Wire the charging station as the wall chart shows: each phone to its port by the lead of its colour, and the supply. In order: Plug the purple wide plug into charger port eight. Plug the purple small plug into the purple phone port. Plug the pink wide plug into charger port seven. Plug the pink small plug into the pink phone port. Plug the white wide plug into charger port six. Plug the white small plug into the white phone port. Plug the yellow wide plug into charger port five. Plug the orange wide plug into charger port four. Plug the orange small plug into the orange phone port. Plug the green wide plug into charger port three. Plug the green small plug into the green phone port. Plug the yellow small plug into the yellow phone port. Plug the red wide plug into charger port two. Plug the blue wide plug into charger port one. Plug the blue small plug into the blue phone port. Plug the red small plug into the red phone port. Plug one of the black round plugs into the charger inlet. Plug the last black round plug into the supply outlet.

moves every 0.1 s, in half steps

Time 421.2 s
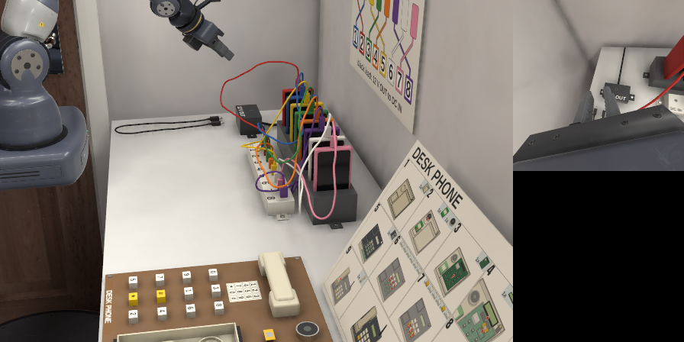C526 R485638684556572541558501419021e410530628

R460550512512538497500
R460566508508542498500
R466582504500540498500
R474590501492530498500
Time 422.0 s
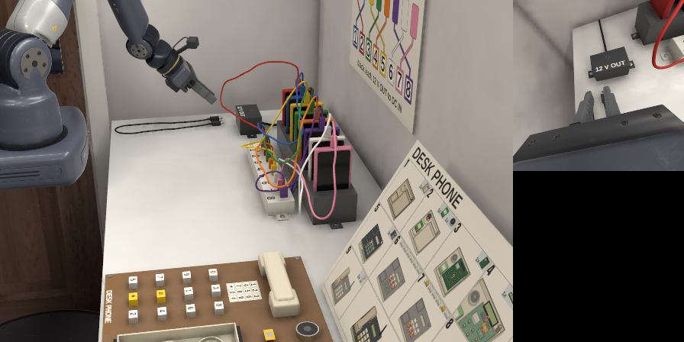C526 R475668686569571516523500403021e418546654

R498512498500498500500
hold
R500498498
hold
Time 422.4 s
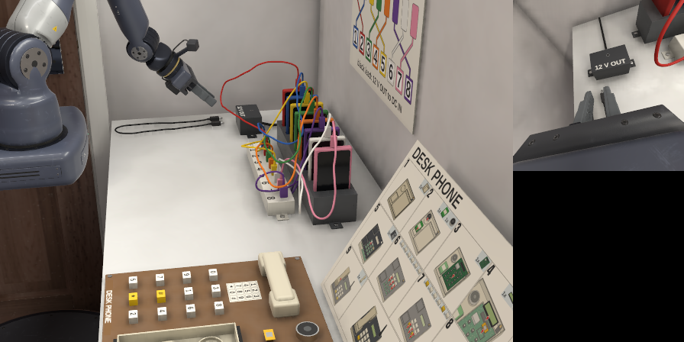C526 R475669686569571517524500403021e419547655

hold
hold
R500508498500502500500
R500518498
R500528500500504500500
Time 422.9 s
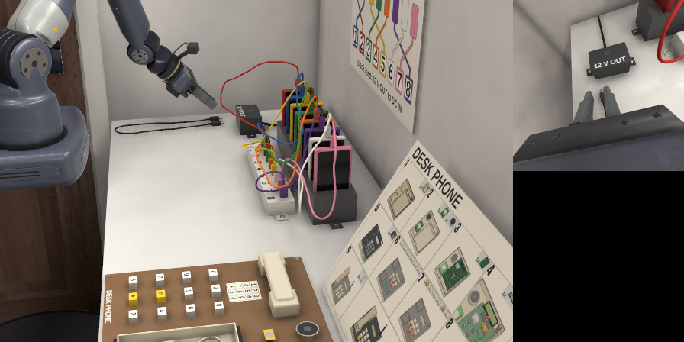C526 R475672686569571516523500403021e419549657

R500536498500508500500
R500538498500508500500
R502534498
R500530496500502500500
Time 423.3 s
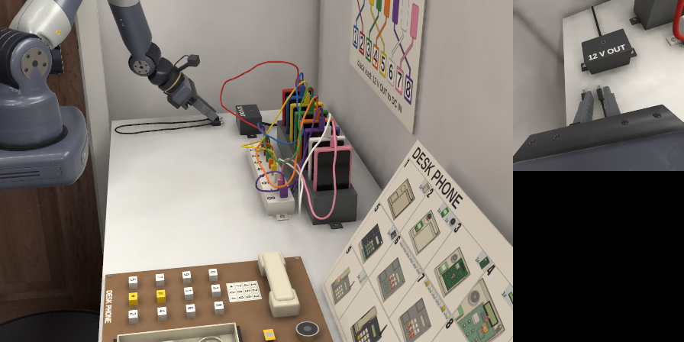C526 R476680686570571513518500402021e422556662

R500522496
R500514498
R500508498
hold
